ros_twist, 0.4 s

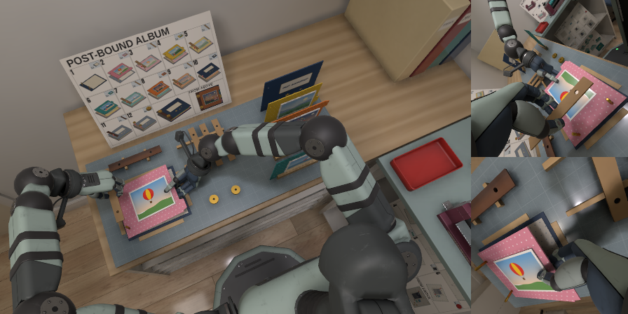R 456 188 60, -17 96 -23, 2 -23 -97, 0, tips 13 33 104, 18 46 106, 3 46 105, -10 48 103. L 480 320 135, -1 0 -100, 0 100 0, 16, tips 12 -25 104, 20 -54 105, 5 -54 105, -9 -36 48. Base. Camera 154 119 952, 33 -15 -93, -40 -92 1

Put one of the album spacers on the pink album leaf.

right_twist: {linear: {x: 0.001, y: -0.004, z: -0.007}, angular: {x: -0.16, y: -0.04, z: -0.10}}
right_gripper: {position: 0.000}
right_thumb: {thumb_x: -0.002, thumb_y: -0.039, thumb_z: 0.015}
right_index: {index_x: 0.003, index_y: 0.024, index_z: 0.009}
right_middle: {middle_x: 0.000, middle_y: 0.017, middle_z: 0.007}
right_ring: {ring_x: 0.000, ring_y: 0.003, ring_z: 0.000}
left_twist: {linear: {x: 0.000, y: 0.000, z: 0.000}, angular: {x: 0.00, y: 0.00, z: 0.00}}
left_gripper: {position: 0.002}
left_thumb: {thumb_x: 0.000, thumb_y: 0.000, thumb_z: 0.000}
left_index: {index_x: 0.000, index_y: 0.000, index_z: 0.000}
left_middle: {middle_x: 0.000, middle_y: 0.000, middle_z: 0.000}
left_ring: {ring_x: 0.000, ring_y: 0.000, ring_z: 0.000}
cmd_vel: {linear: {x: 0.000, y: 0.000}, angular: {z: 0.000}}
